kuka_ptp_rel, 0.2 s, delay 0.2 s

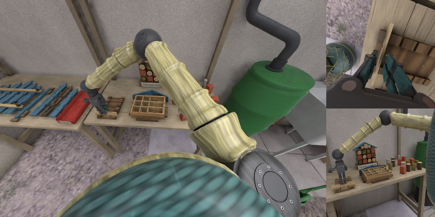R joints 107 0 47 76 -57 -56 -1, 807 143 82, -1 0 -100, 87 -50 -1, 24. Torso joints 712. Head -26 49. Camera 120 -34 737, 58 -29 -76, -44 -90 0

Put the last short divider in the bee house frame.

PTP_REL {A1 -0.36, A2 -0.03, A3 0.08, A4 -0.15, A5 -0.35, A6 0.05, A7 0.14}
